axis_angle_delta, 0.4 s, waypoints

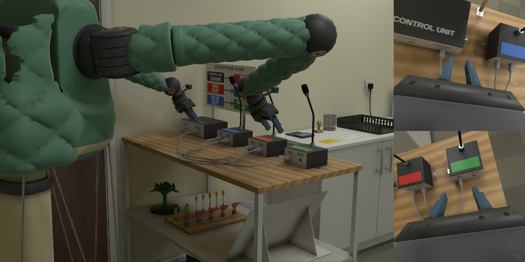R 811 -319 159, 59 -18 -78, -30 -96 0, 60. L 1030 249 110, 58 -19 -79, -30 -95 0, 28. Base. Camera -907 -1302 529, 77 61 -19, 62 -78 0

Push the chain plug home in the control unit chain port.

right position: 0.0 0.0 0.0
left position: 4.1 4.0 -4.9; rotation: 0.00 -0.91 0.41 0.3
base: 0.0 0.0 0.0
